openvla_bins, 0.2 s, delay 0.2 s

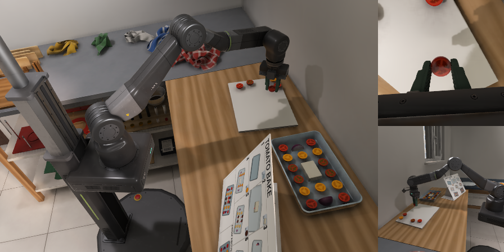R 366 -168 1295, 12 69 71, 88 26 -41, 31. Base. Camera 938, -13 -70 -71

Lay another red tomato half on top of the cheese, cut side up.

134 154 99 128 128 128 68 128 128 128
